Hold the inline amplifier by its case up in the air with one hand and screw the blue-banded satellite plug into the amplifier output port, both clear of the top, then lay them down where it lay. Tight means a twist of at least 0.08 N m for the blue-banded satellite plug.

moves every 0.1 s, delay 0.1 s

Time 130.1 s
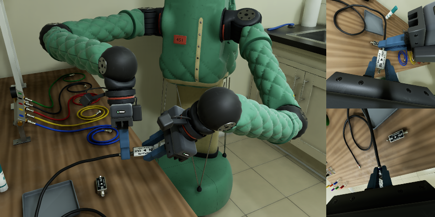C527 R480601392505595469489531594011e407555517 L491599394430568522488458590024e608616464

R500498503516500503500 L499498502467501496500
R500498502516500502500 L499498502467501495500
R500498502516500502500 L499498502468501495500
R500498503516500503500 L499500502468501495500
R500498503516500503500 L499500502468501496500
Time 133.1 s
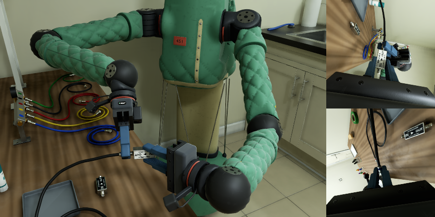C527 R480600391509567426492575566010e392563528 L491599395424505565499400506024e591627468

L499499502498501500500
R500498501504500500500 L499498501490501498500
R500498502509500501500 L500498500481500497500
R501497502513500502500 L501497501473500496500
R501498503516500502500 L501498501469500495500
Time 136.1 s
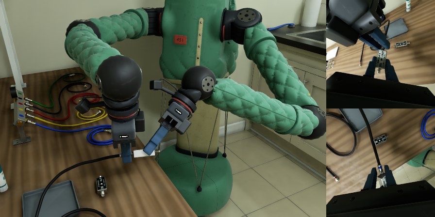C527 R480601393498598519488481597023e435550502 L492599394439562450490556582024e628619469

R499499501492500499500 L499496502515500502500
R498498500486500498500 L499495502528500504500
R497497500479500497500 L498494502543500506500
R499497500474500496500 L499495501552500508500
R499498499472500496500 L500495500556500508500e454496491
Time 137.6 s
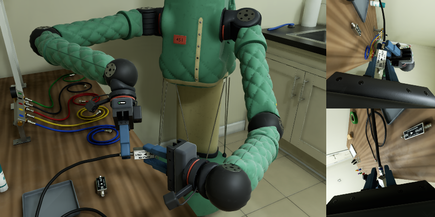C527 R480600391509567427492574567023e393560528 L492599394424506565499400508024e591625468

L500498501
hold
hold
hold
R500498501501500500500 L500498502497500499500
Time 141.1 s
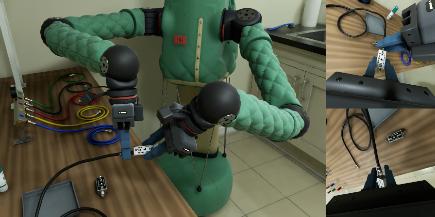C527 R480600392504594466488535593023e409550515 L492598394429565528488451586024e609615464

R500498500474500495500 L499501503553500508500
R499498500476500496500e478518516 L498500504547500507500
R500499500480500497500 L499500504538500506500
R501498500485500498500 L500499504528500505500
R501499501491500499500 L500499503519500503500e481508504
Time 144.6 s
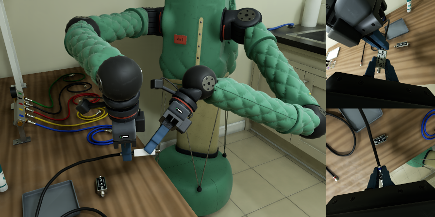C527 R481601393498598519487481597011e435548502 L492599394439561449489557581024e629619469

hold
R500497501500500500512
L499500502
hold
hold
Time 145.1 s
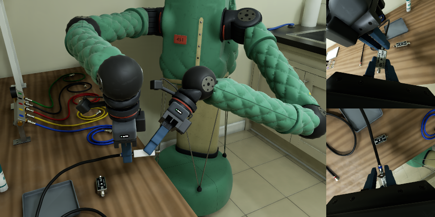C527 R481601393498598519487481597023e436548502 L492599394439561450490557582024e629619469

R499499502497500499500 L499497502506500501500
R499499501491500499500 L499496502518500503500
R498498500484500498500 L499494502532500505500
R499497500478500497500 L499494501544500506500e465494489
R499497500474500496500 L499495500553500507500e456496489
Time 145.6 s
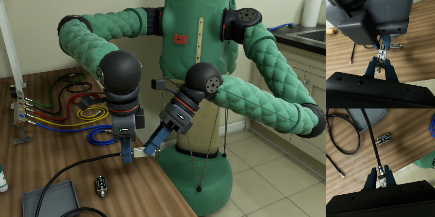C527 R480601393499600503487497599023e428547505 L492598394436572472488526596024e625617467

R499498500472500495500 L499497500556500508500e454497491
R500498499472500495500 L500499500555500508500
R500498499472500496500 L500499500555500508500
R500498500473500496500 L500500501555500508500
R500498500475500496500 L499501502551500508500e458511504
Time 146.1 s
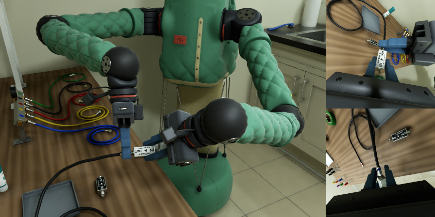C527 R481601392505589454489546588023e404549519 L492598393427554542490431572024e605615464

R500498500477500496500 L499501503545500507500
R500498500481500497500 L498500504536500506500
R500498501487500498500 L499499504526500504500
R501499501492499498500 L500499504517500502500
R500498501495499499478 L500499502509500501500
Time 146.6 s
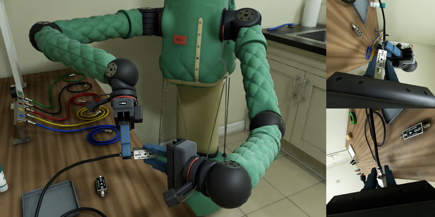C527 R481600391509568428492573568023e393556527 L492599394424509565498401512024e592623467

hold
hold
L500498502
hold
hold
R500498501502501500500 L500498502496500500500
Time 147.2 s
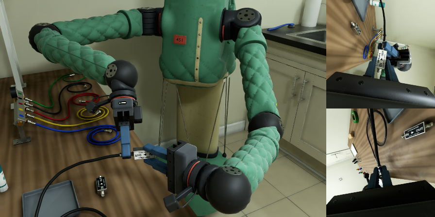C527 R481600391510566426492575566010e392557528 L492599394424505565499400506024e591625468

R500498501507501501500 L500498501487500499500
R500498502511500502500e515490488 L500497501477501497500
R501498502514500502500 L500497501470501496500
R501499502516500502500 L501497501467500495500
R501499502517500502500 L501497501466500495500
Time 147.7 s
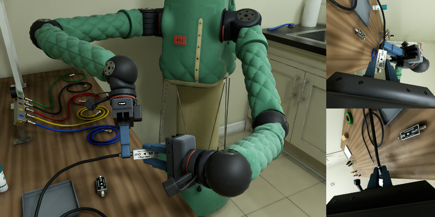C527 R480601391508576436491565576011e396553525 L491599394425526560495406535024e595621466

R500499503517500503500 L500497501466501495500e511488497
R500499502517500503500 L500497501467501496500
R500499502517500503500 L499497502467501496500
R501500503516500502500 L500498502467501495500
R500499503516500502500 L500497502468501495500
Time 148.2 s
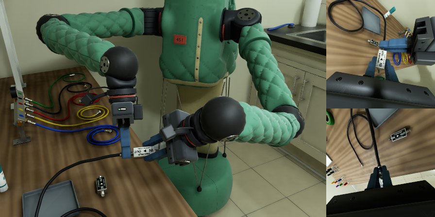C527 R481601392505593463488538592011e406548518 L492599394428563530488446583024e607616464

R500499503516500503500 L499497502467501496500
R500498502516500503500 L499498502467501496500e515504504
R500499503517500503500 L499498502467501495500
R500499503516500503500 L499498503467501495500
R500499503516501503500 L499499503467501496500
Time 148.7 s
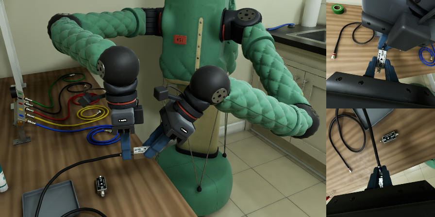C527 R481601393502600492487508599011e419546510 L492599394435575487486505599024e619616466

R500498503515501503500 L499499502469501496500
R500498502513500502500 L499499502474502496500
R500498502509500501512 L499500502481501497500
R500499502504501501500 L498500502491501499500
hold
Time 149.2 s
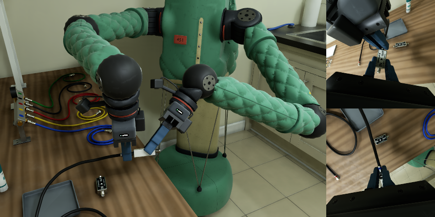C527 R481601393498598518487482597011e435547503 L492599394439562451489555583024e629618469

R499498502500500500500
R499498502497500499500 L500498502506500501500
R499498501491500499500 L500496502517500503500
R498498500484500498500 L499495502531500505500e475496492
R498498499478500497500 L499494501545500506500e464494489
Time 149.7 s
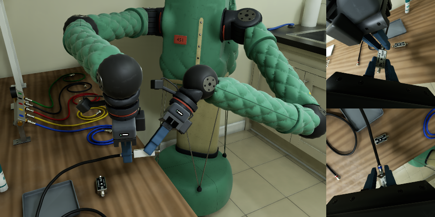C527 R481601393498599516488484598023e432546504 L492599394438564454489551585024e627617468

R498498499474500496500 L499495500553500507500e457494489
R499498499472500496500 L500496499556500508500e454496491
R500498500472500496500 L500499500556500508500e454500494
R501498500471500495500 L500500500557500509500
R500498500473500495500 L499500501553500508500
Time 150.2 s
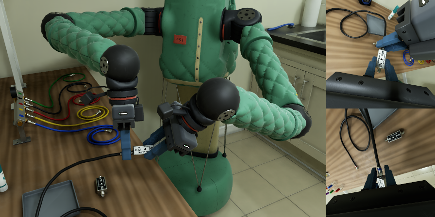C527 R481601392503596473488527595023e409546516 L492598394430570517487465593024e609615464

R499498500474500496500 L499501502551500508500
R500498500478500497500 L499500503544500507500
R500499500482500497500 L499500504536500505500
R501498500486499498500e492516505 L499499504527501504500
R500498501491499499500 L499499503517500503500e481506504
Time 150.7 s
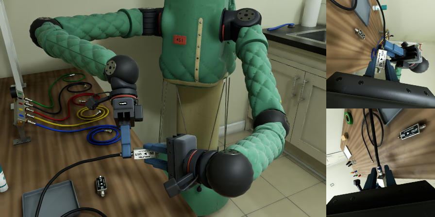C527 R481600391508573432491569572023e395553526 L492599394424518563496403523024e594622466

R500498501495500499478 L500498502509500502500
L500500502
hold
hold
hold
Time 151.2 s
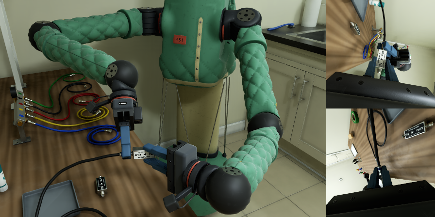C527 R481600391510566426492575566011e392555528 L492599394424505565499400506024e591625468

hold
R500498501502500500500e507499494 L500498501495500499500
R500498502507500501500 L500498501486500498500
R501497503511500502500 L500497501477500496500
R501498503514500502500 L501498501471500495500
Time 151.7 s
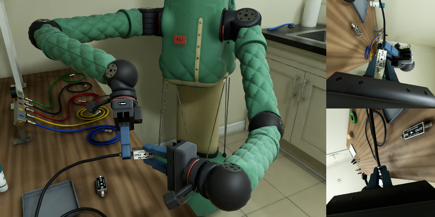C527 R480601391509569429491572569011e393553527 L491599394424511564498401515024e592624467

R501498503516500502500 L501498500468500495500
R500498502517500502500 L500498500467501495500
R501498502517500503500 L500498501466501495500
R500498503516500503500 L500499501466500495500e514493498
R501498503516500503500 L500498502466500495500
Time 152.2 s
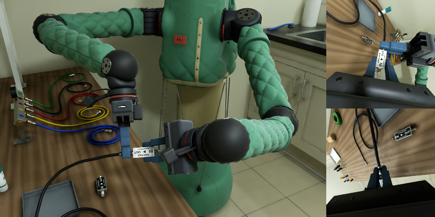C527 R481601392507587451489549586011e402548521 L491599394426550546491426566024e602617464

R500498503516500503500 L500498502467501494500
R500498503517500503500 L500498502467501494500
R500498502517500502500 L499499502467501495500
R500498502516500502500 L499499502468501495500e515503504
R499498503515500503500 L499499502468501495500
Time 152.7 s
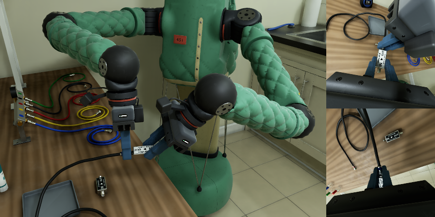C527 R481601392503598481488520597011e414545513 L492598394432573505487481597024e615615465

R499497503516500503500 L499499503467501495500
R500498503516501503500 L499500503467501495500
R500498502515501503500 L499501502468501495500
R500498502513500502500 L499501501473502496500
R499498502510500501500 L498500502480502497500
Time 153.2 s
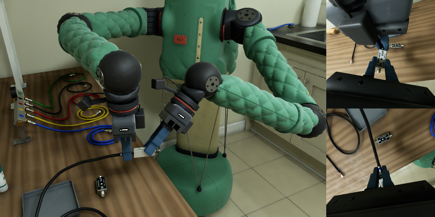C527 R481601393499600507487493599011e430545505 L492598394437569464487535593024e626617468

R499498503505500501500 L498500502491501498500
R499498502
L498499502
hold
R500498502500500500528
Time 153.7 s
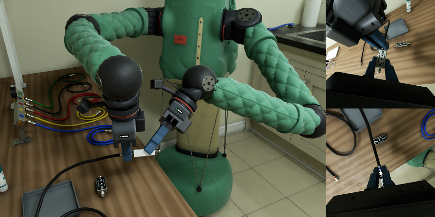C527 R481601393498598519487481597012e435546502 L492599394439561450489556582024e629618469

hold
L499499501
L499498501
hold
hold
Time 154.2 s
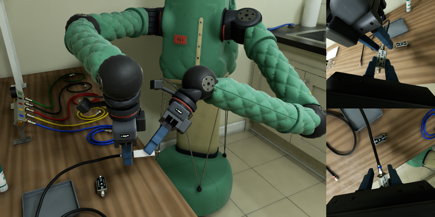C527 R481601393498598519487481597040e436546502 L492599394439562450490556582024e629618469

hold
R499497501
R497493500
R495486498
R491479498
R486474498499499501500
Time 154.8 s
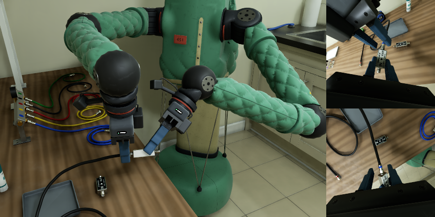C527 R480598392498598519487481597040e436545502 L492599394439562450490556582024e629618469

R478472499496498502500 L499499502500498500500
R469473503491495504500 L497500503501495501500
R459476509487491505500 L495502505503491501500
R452478513484489507500 L493505507505485502500
R448479514482488507500 L491507508506480502500
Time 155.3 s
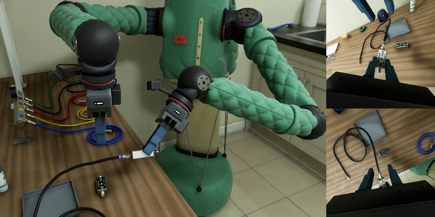C527 R467586393491599507481491598040e425536509 L491600395442562448483554583024e627619469

R449479514482488506500 L490508509507478503500e469516501
R450479514482488505500e451493536 L491509509507477504500e466517502
R456481512483489504500e457496535 L491510509507476504500
R466484510486492503500 L491509509506476505500
R478489507491495502500 L491509510506477505500e472503499
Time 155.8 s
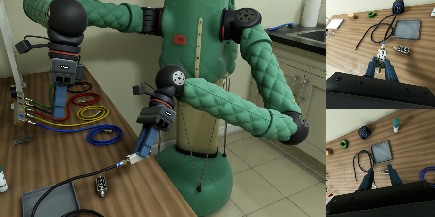C527 R439575400482594469458521588040e396528530 L486606399463567436445540574024e614626470

R490494504496497501500 L492509510506477505500e481490493
R496497502 L492508509506477506500e485482489
L491509510505477507500e485480488
L492507510504477508500e485480489
L493508510503477508500e484481490
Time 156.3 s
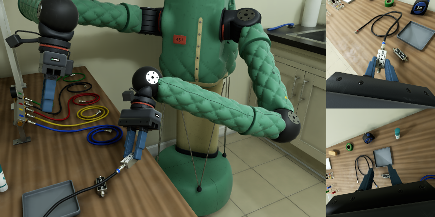C527 R434573401482591464455525586040e389528536 L481611404484571432416526548024e604621466

R501498501 L492508511503476508500e482481491
L492508511503477508500e480481491
L492507510502477508500e480481492
R501499501 L492508510501477508500e479482493
L491508511500477508500e478482494
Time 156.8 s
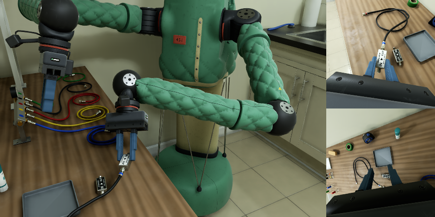C527 R434573401482591464455525586040e389528536 L477616409500573432402513513024e597611461

L493510510500480508500e481484495
L494512508500484506500e484487496
L497514506500489504500e489491497
R502498501 L499515504500494502500e494491497
L501515501e499492498
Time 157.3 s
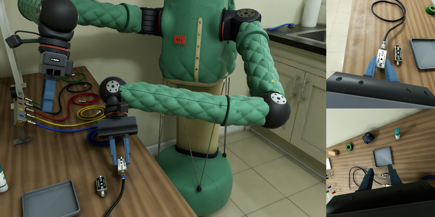C527 R434573401482591464455525586040e389528536 L473624413514574434402501480024e590602459

L501511500e499492498
L501507501e499492498
L501503501e498492498
L501500501e497493498
hold
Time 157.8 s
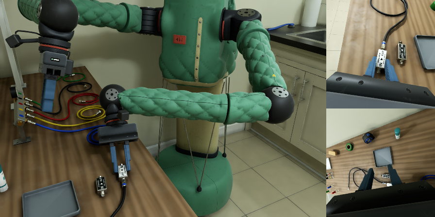C527 R434573401482591464455525586040e389528536 L473629413515574434402501479024e591596457

hold
hold
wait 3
R502498500 L502498500
R503498500
hold
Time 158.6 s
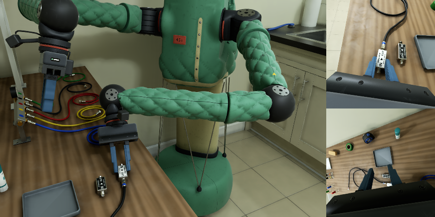C527 R434573401482591464455525586040e389528536 L473629413515574434402501479024e591595457

hold
hold
L501499501e496499500
L501500501500499500526e497494499
R501499501 Le497491498
Le497491498
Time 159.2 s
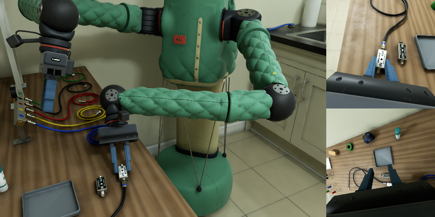C527 R435573401482591464455525586040e390528536 L473629413515574434402500479024e591593456

Le498491498
L501497501e497489498
L501491503e497482497
L500484505e497474496
L501476507e497464495
